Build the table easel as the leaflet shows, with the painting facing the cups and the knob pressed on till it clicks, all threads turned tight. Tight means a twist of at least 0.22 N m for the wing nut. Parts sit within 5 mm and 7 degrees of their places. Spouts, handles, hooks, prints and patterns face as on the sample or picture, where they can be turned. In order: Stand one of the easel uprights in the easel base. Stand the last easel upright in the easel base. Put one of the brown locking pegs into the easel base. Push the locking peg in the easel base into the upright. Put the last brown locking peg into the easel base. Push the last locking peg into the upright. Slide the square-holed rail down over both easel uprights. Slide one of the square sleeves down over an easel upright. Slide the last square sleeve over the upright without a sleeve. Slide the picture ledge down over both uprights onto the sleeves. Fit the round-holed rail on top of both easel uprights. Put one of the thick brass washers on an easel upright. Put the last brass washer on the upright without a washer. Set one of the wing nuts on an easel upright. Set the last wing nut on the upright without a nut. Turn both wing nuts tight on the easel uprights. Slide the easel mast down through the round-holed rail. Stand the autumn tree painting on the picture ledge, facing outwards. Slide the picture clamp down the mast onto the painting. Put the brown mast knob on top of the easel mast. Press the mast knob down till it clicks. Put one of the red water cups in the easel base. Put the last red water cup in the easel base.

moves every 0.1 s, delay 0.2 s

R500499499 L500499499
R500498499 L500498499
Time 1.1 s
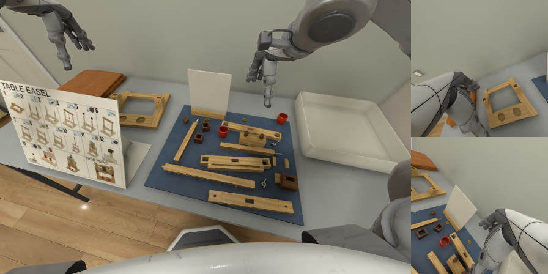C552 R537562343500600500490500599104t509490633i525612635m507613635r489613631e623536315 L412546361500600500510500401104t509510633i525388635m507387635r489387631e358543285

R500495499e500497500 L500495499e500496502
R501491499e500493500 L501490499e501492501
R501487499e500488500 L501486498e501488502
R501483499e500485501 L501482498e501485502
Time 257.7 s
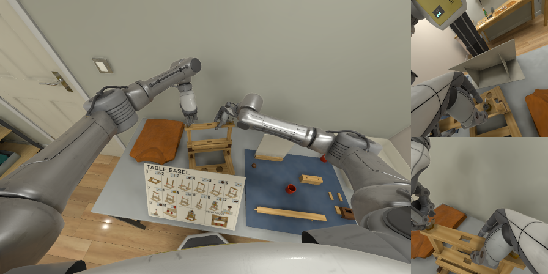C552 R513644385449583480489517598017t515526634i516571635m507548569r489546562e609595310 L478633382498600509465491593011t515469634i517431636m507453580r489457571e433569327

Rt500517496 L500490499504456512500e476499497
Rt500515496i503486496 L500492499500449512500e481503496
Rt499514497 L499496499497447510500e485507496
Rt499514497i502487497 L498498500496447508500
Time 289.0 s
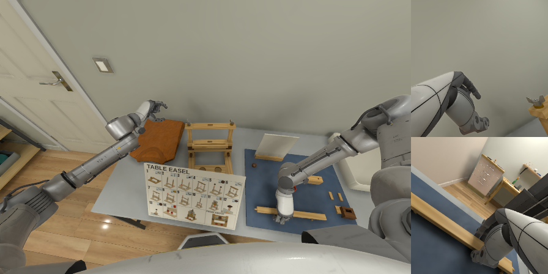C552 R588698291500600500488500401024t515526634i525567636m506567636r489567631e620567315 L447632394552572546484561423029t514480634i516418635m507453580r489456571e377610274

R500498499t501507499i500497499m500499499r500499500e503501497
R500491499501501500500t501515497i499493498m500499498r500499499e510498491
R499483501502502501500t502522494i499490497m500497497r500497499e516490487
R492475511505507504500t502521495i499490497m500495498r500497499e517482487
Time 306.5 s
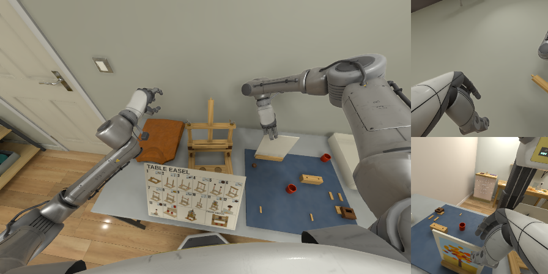C552 R583643371542591494485500401036t514525634i525577635m507577635r489544571e593552335 L451601379530559574479580444029t514480634i516418635m507453580r489456571e382620261

R503505498t501504500i500498500m500496500
R506511497t501506500i500496500m500495500
R508516496m500495500
R509518496t501505500i500496500m500495500
R507515497t501504500i500496500m500495500
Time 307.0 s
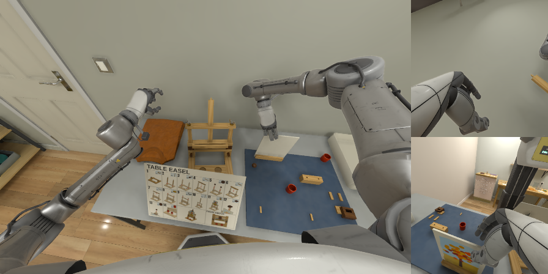C552 R585646371542591494485500401030t515528634i525575635m507574635r489544571e593554334 L451601379530559574479580444029t514480634i516418635m507453580r489456571e382620261

R504509497t501505500i500496500m500495500
R502503498t501504500i500496500m500495500
Rt501504500i500496500m500495500
Rt501504500i500496500m500495500r500500502 L500499499
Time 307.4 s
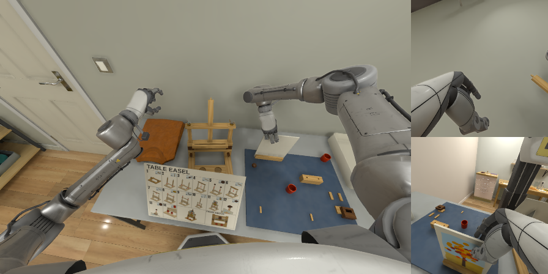C552 R587652370542591493485500401018t516534634i525570635m507568635r490544570e593558334 L451601379530560574479580444029t514480634i516418635m507453580r489456571e381620261

Rt501505500i500496500m500495500
Rt500499500i500496500m500495500
Ri500496500m500494499
Rt500499499i500496500
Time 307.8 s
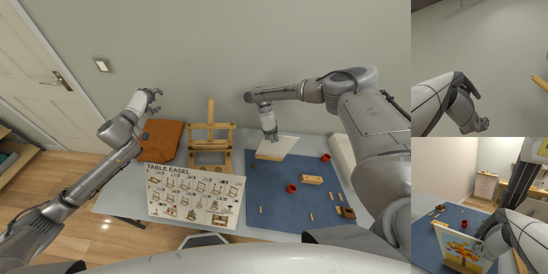C552 R588652370541591494485500401008t516538635i525565635m507561636r490544570e594558334 L451601379530559574480580444029t514480634i516418635m507453580r489456571e382620261

Ri500495500m500497500
Ri500495500m500501500
Ri500495500m500501500
Rt501509498i499497499m499495498r500500501
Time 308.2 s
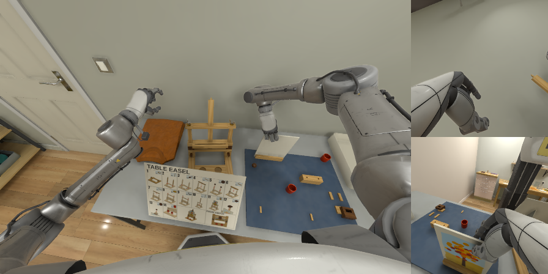C552 R588652370541591494485500401005t516536634i525559635m507556636r490544570e594558334 L451601379530559574480580444029t514480634i516418635m507453580r489456571e382620261

Rt503525491i498491495m499487494r500500499
Rt505537482i496484491m498481489r500500497
Rt505539479i496483491m498481488
Rt505539480i496484492r500500497
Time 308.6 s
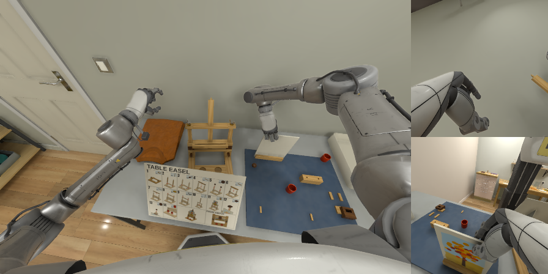C552 R588652370541591494485500401001t517539634i525556635m507555635r490544569e594558334 L451601379530559574479580444029t514480634i516418635m507453580r489456571e382620261

Rt505538480r500500497
Rt504537480m498480488r500500497
R500498499t504537480i500483491r500501497
R500492499t504537481r500501497e496493502
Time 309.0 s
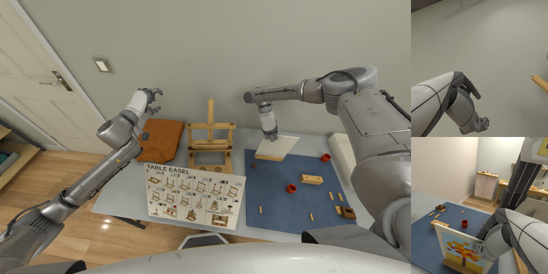C552 R588652370542591494485500401000t517540633i520555634m507555635r490544565e594558334 L451601379530559574479580444029t514480634i516418635m507453580r489456571e381620261

R500484499501501499500t504537481i500483492e500488501
R500476500502502498500t503537480i498484492r499501498e503485500
R499473499504504496500t503537480e504483500
R489473499510510490500t503537481i500483492r500501499
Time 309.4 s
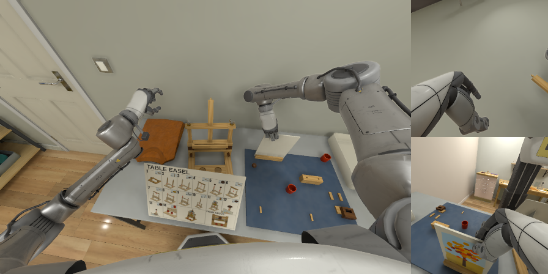C552 R588648370542590494485501401000t517540633i523555634m507555635r490545562e595553333 L451601379530560574479580444029t514480634i516418635m507453580r489456571e381620261

R478477497515515486500t503537480i502482491r500501499
R467482495519519486500t503537481m499482489
R461488492520521488500t502537481
R459491490520523491500t502537480i499482491e493483502
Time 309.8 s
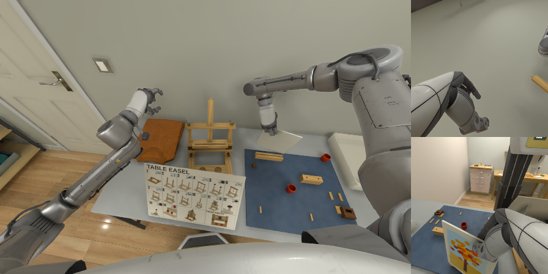C552 R582638370555584501471520406000t517540633i521556634m506553634r489546560e596544334 L451601379530559574479580444029t514480634i516418635m507453580r489456571e381620261

R461493490520524494500t502537480e493483502
R463493491519525496500t502537480i498483492
R465492491518525498500t501537481i497485493
R467491492517526499500t501537480
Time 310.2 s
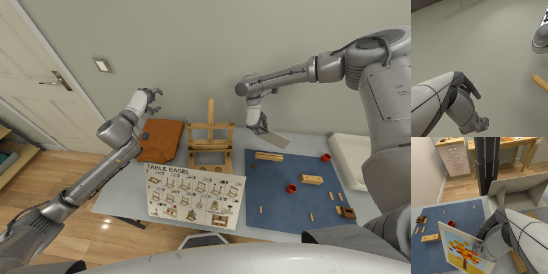C552 R566634367566575503448549430000t517540633i525555634m506554635r489547560e594536334 L451601379530559574480580444029t514480634i516418635m507453580r489456571e381620261

R470491493516527501500t501537481m499481488
R472491494515527502500t501537481i498484492e500487498
R473491495515527503500t501537481
R473490496514527504500t501537480i496485493
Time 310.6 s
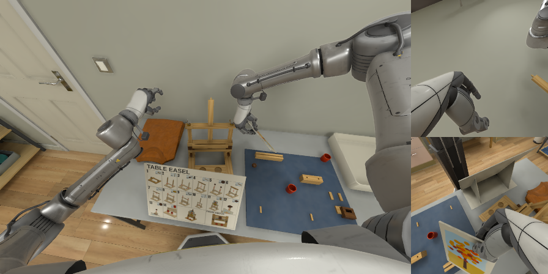C552 R554631364568573497431562463000t517540633i523556635m506554635r489547560e594532333 L451601379530559574479580444029t514480634i516418635m507453580r489456571e382620261

R475489497512528505500t501539480i494491496
R477489498511528506500t501539479i495490495
R477489499511528507500t501538480i496485492e503492497
R478489501510528508500t501538480i495485493
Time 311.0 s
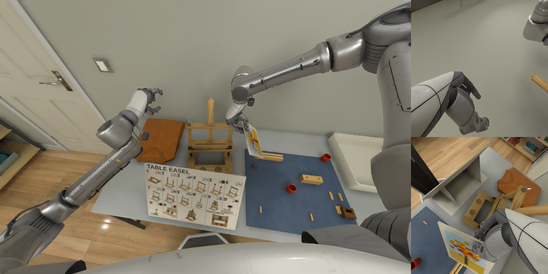C552 R542628362561578486422562505000t517540634i525556635m506553635r489547560e595526332 L451601379530559574480580444029t514480634i516418635m507453580r489456571e382620261

R479488502509528509500t501538480i496484493m499482488
R481488502508528510500t500537480i499481491
R482488504507528510500t500537481
R483488506506528511500t500537481
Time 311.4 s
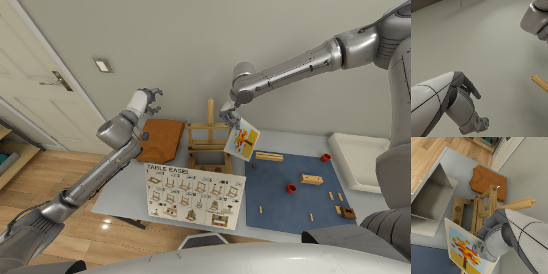C552 R532624363544587476426550545000t517541633i521557635m506553634r489547560e598524330 L451601379530559574479580444029t514480634i516418635m507453580r489456571e382620261

R483487507506528512500t500537480i498482491
R485487508505527513500t499537481i498483492e510507496
R486487510505527514500t499537480e508509497
R487488511504527514500t499537481i496487494
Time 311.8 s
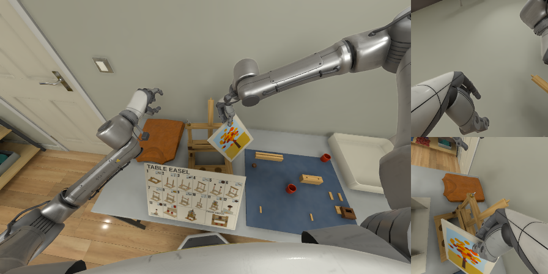C552 R522618366515595472448532579000t517540633i525556635m506554635r489547560e604526327 L451601379530559574479580444029t514480634i516418635m507453580r489456571e382620261

R488488514503527515500t499537480m498480487
R490490517503526515500t499537480
R492492518503524514500t499537480i496486493
R495495515502518510500t499537481i496485493
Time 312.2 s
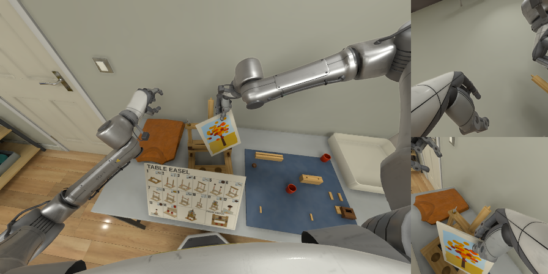C552 R515614372485596477478519596000t517541633i525556635m507554635r489547560e608532326 L451601379530559574479580444029t514480634i516418635m507453580r489456571e382620261

R497497511501511507500t499536481
R498498505501505504500t499536481i497483492
Rt499536481i498482491m498481488
Rt498536481i499481491
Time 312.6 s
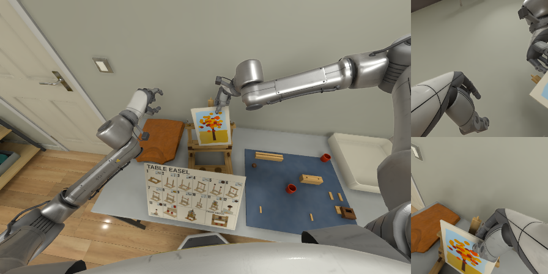C552 R513612378468594485497515599000t517541633i523557635m507554634r489547560e609536326 L451601379530560574479580444029t514480634i516418635m507453580r489456571e381620261

Rt498536481
Rt498536481i497485493
R501501499500499502500t498537480i496488494
R502503500501498504500t498537480
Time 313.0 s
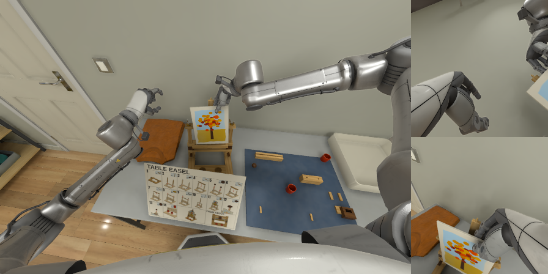C552 R512612379467593486498515599000t517540633i526555634m506554635r489547560e609537326 L451601379530559574479580444029t514480634i516418635m507453580r489456571e382620261

R505506502503496508500t498537480
R508508503504493512500t498536481i496485493
R510510504505492514500t498536481m498480487
R509510503505492513500t498536481
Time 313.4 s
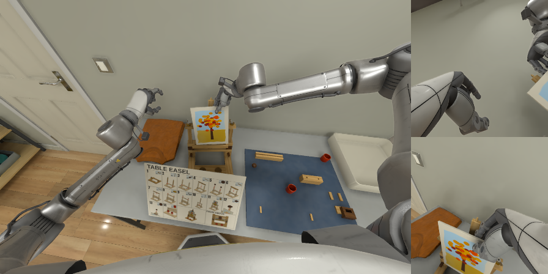C552 R513614380460591486493512599000t517541633i525557635m506554635r489547560e615542322 L451601379530559574480580444029t514480634i516418635m507453580r489456571e382620261

R507508502504494510500t497536481i497483492
R504505501502497507500t497536481
R501501500501499504500t497536481
Rt497536481i499481491m498482488
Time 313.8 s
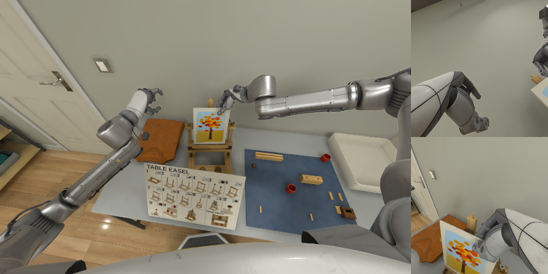C552 R516618382448584487481504598000t517541633i522557635m507554635r489547560e620550318 L451601379530560574479580444029t514480634i516418635m507453580r489456571e381620261

Rt497536481
Rt496536481
R501499499t496536481i497485493
R501501500502500501500t496536481i497486494m498480487
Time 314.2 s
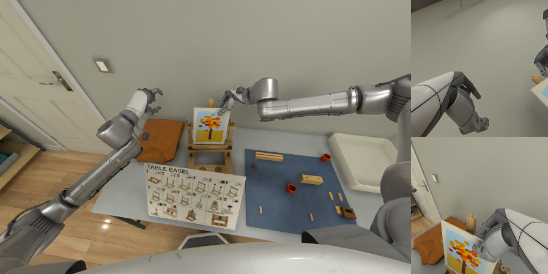C552 R516618382446583487481503598000t517541633i525557635m507554635r489547560e621551317 L451601379530559574479580444029t514480634i516418635m507453580r489456571e381620261

R501502501504501501500t496536481
R501501500504501501500t496536481i496486494
Rt496536481i495487494
Rt496536481
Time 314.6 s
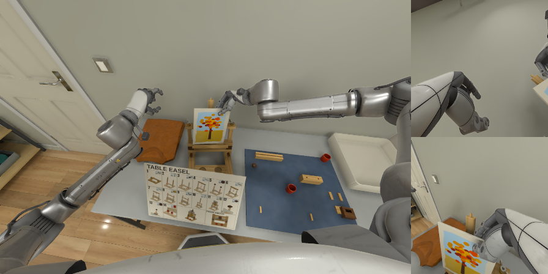C552 R516619382445583489481500598000t517541633i527557635m506554635r489547560e621554316 L451601379530560574479580444029t514480634i516418635m507453580r489456571e381620261

Rt496536481i496485493
Rt496535481
Rt496536481
Rt496536481
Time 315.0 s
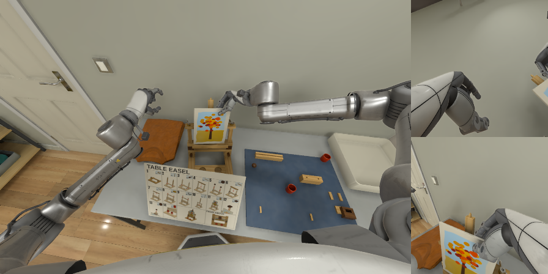C552 R516619383445583491482498598000t517541633i526557635m506554635r489547560e622555316 L451601379530560574479580444029t514480634i516418635m507453580r489456571e381620261

R499499498t496536481
Rt496536481
Rt496536481
Rt496536481
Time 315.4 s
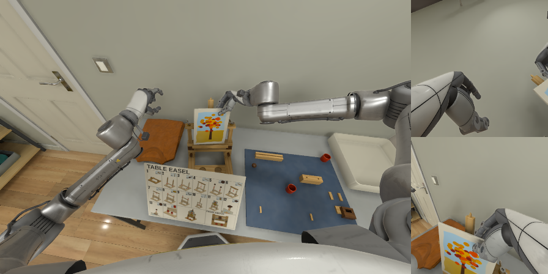C552 R516619382445583491482498598000t517541633i527557635m506554635r489547560e622555316 L451601379530559574479580444029t514480634i516418635m507453580r489456571e381620261

Rt496536481
Rt496536481
R500499499500502500500t496536481e498499502
R501499499500504500500t496536481
R501499499501506500500t495536481
R501500499501507500500t495536481
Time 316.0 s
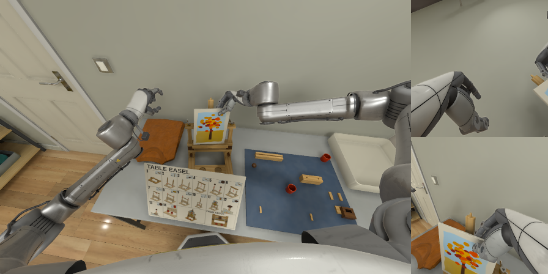C552 R516619382445583492483499599000t517541633i527557635m506554635r489547560e622555316 L451601379530559574479580444029t514480634i516418635m507453580r489456571e381620261

R500500498501505500500t495536481
R500499498500503500500t495536481
Rt495536481
Rt495536481
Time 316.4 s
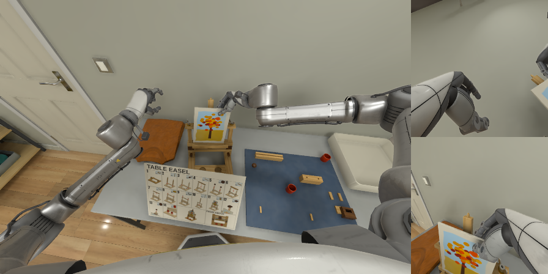C552 R517619382445583497491498600000t517541633i527557635m506554635r489547560e622558315 L451601379530559574479580444029t514480634i516418635m507453580r489456571e381620261

Rt495535481
R500499499t495535481
Rt495536481
R500499498t495536481
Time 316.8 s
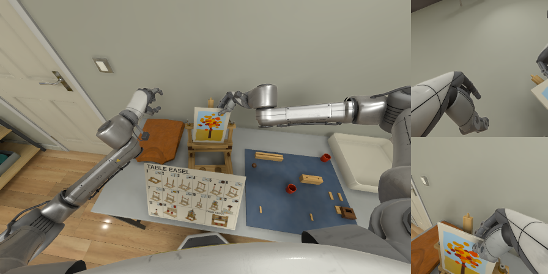C552 R517619383445583497492498600000t517541633i527557635m506554635r489547560e622558315 L451601379530560574479580444029t514480634i516418635m507453580r489456571e381620261

R500500496500501500500t495536482
R500500495t495536482
R500500496500501500500t495536482i495485493
Rt495536482
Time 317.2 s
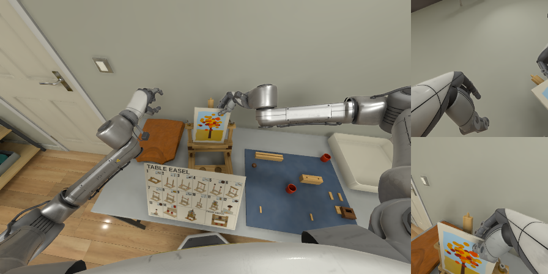C552 R517619382445583498493498600000t517541633i527557635m506554635r489547560e622559315 L451601379530560574479580444029t514480634i516418635m507453580r489456571e381620261

Rt495536481
Rt495536482
Rt495536482
R499500498t495536482
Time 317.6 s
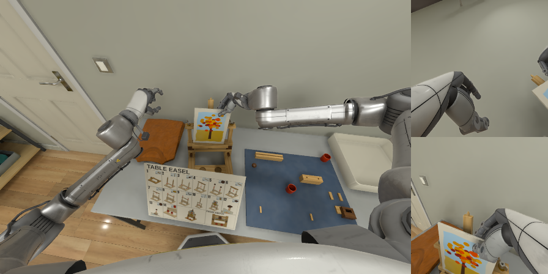C552 R517620382445583498494498600000t517541633i526557635m506554635r489547560e622559315 L451601379530560574479580444029t514480634i516418635m507453580r489456571e381620261

R499501497t495536482
R500501497t495536482
R500501497t495536482
R500501497t495536482
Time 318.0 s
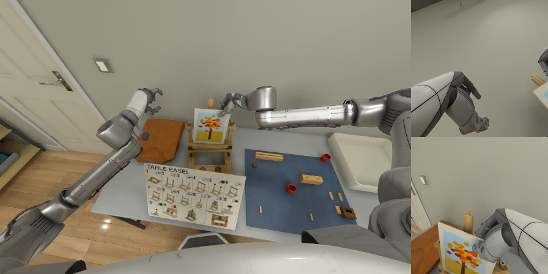C552 R517620381445583498494498600000t517541633i526557635m506554635r489547560e623560315 L451601379530559574479580444029t514480634i516418635m507453580r489456571e381620261

R500502498t495536481m498481487
R501502499t495536481
R501502499t495535482
Rt495535482
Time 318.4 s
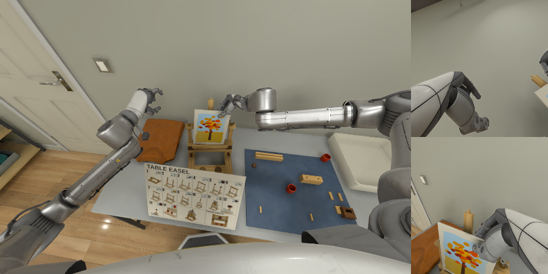C552 R517622381445583498493498600000t517541633i526557635m507554635r489547560e623561314 L451601379530559574479580444029t514480634i516418635m507453580r489456571e381620261

Rt495535482i495484493
Rt495535482
Rt494535482
R502499499t494536482i496483492m498481488
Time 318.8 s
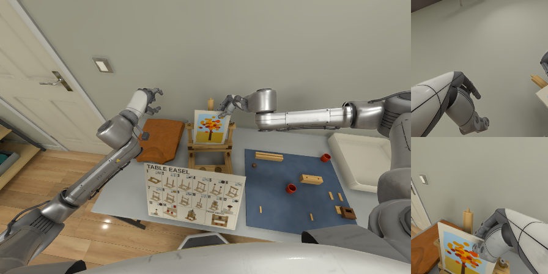C552 R517622381445583498493498600000t517540633i525557635m507554634r489547560e623561314 L451601379530559574479580444029t514480634i516418635m507453580r489456571e381620261

R505499500499500499500t494536482
R505500500499500498500t494535482i498482491
R501500499499499497500t494535481i502480489m498481487
R497501499499499496500t494535482i500482491
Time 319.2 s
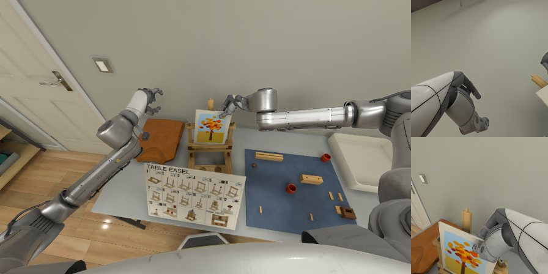C552 R518622381446584497493499600000t517541633i521556635m506554635r489547560e623560314 L451601379530559574479580444029t514480634i516418635m507453580r489456571e381620261

R493501499500500496500t494536481i496486493
R492502498500500496500t493536482i498485493m497481488
R492502498500499496500t493536482
R494502498t493536482i496486494
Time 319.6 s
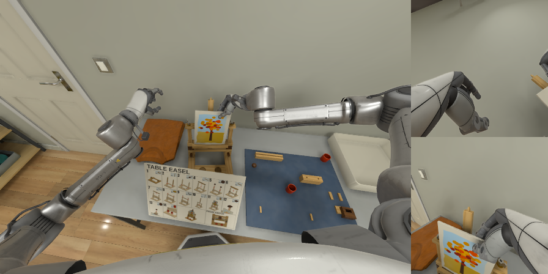C552 R517623381450586497493500600000t517540633i524556635m507554634r489547560e621559316 L451601379530559574479580444029t514480634i516418635m507453580r489456571e382620261

Rt493536482i493489495m497482488
Rt493536481i493488494
Rt493535482i495485493
Rt493535482i496484492m497481487
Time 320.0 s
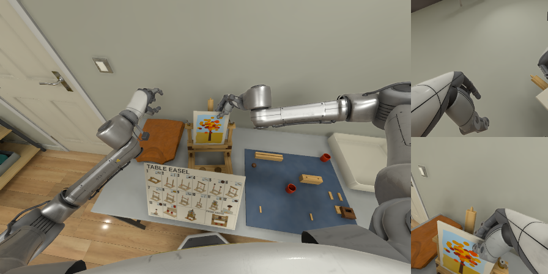C552 R515623381452588496492500600000t517541633i525557635m507554635r489547560e619558318 L451601379530559574479580444029t514480634i516418635m507453580r489456571e381620262

R499501498t493534483i497483492
R500499498500501500500t493534482i499482491m497480487
R501497498t493534483i500481491
R503495499t493535482i500481490
R504495499500501500500t493535483i500482491
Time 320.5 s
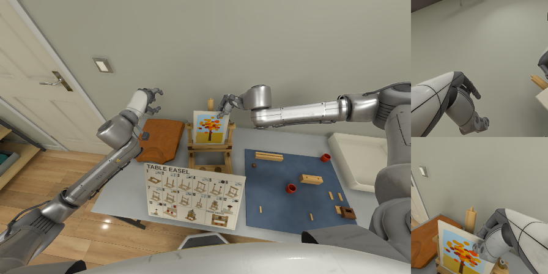C552 R515623381452588496492500600000t517541633i520556634m507554634r489547560e619558318 L451601379530560574479580444029t514480634i516418635m507453580r489456571e381620261

R505496499t493535482i497485493
R505498499t493535482i497486494
Rt493535482i498484493
Rt493535482
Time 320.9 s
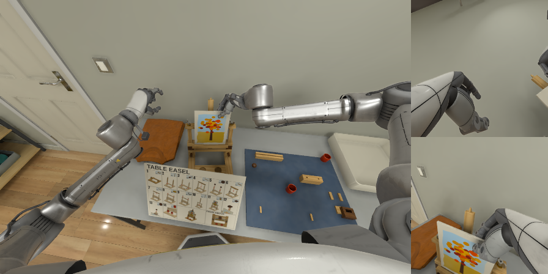C552 R517622381452588497493500600000t517541633i523556635m507554634r489547560e620557317 L451601379530559574479580444029t514480634i516418635m507453580r489456571e381620261

Rt493535482i495488494
Rt493536482i494490496m497481488
Rt493536482i494489495
Rt493535482i495486493
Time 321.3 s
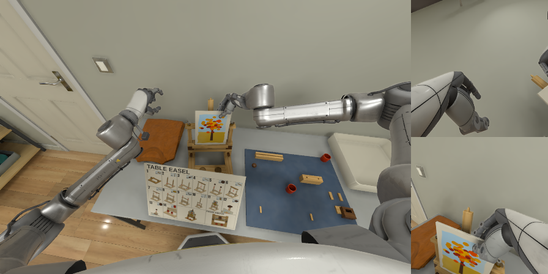C552 R518622381452588497493500600000t517540633i527556635m507554634r489547560e621557317 L451601379530560574479580444029t514480634i516418635m507453580r489456571e381620261

R499499499500501500500t493535482i495485493m497480487
R498500499500502499500t493535482i496484492e496498504
R496501499500501498500t493535482
R494501499500501497500t493535482i496485493
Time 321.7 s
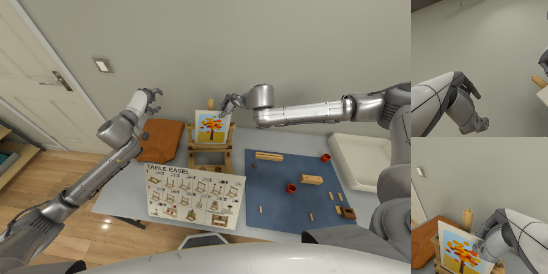C552 R517622381452588497494500600000t517541633i525557635m507554635r489547560e620557317 L451601379530559574479580444029t514480634i516418635m507453580r489456571e381620261

R494501498500500497500t493535482i496486494
R495501498t493535482i496486493
R497501498500500499500t493535483i497484493
R499501498t493535482i496485493
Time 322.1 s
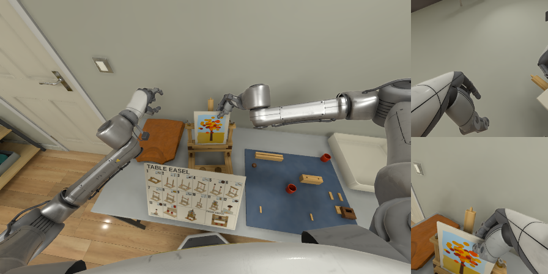C552 R515623381456590497495500600000t517541633i526557635m507554635r489547560e618557320 L451601379530560574479580444029t514480634i516418635m507453580r489456571e381620261

Rt493535482i496486493
Rt493535482i494488494
Rt493535482i495487494
Rt493535483i496486494
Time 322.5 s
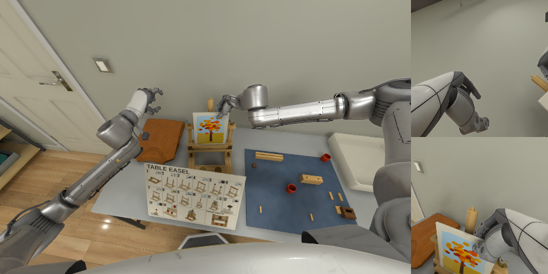C552 R515623381456590497495501600000t517540633i527556635m507554635r489547560e617557320 L451601379530559574479580444029t514480634i516418635m507453580r489456571e381620261

R500500500499500500500t493535483i496485493
R500500501t493535483
R500500502498500500500t493535482
R500500502498500500500t493534482i497483492
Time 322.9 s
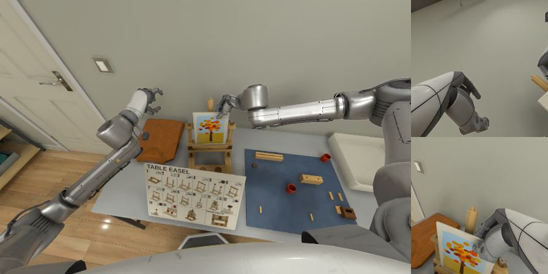C552 R515623382456590497495501600000t517541633i525557635m507554635r489547560e617556320 L451601379530559574479580444029t514480634i516418635m507453580r489456571e381620261

R500500502498500499500t493534483
R500500500t493534482i499482491
Rt493535483i501480490
Rt493535482i500481490m497479486
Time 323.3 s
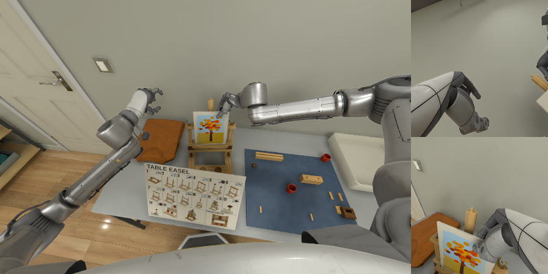C552 R515623383457590494494504600000t517541633i519556634m507554635r489547560e616555321 L451601379530559574479580444029t514480634i516418635m507453580r489456571e381620261

Rt493535482i498485493
Rt493535482i498486493
Rt495519493i498493497m498489494
Rt500501500i498499500m499500500
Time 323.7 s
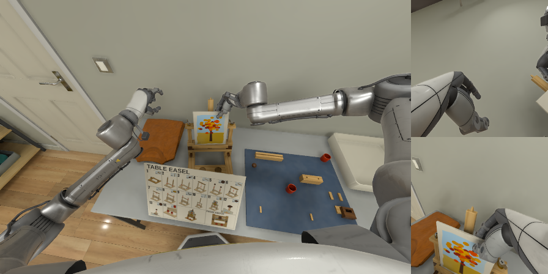C552 R515624383457590494495504600000t517540633i526556635m507554634r489547560e616555321 L451601379530559574479580444029t514480634i516418635m507453580r489456571e381620261

Rt500499500i498500500m501500500
Ri499500500m501501500
Rt500500499i499500499m501501499
Rt500500499i499501499
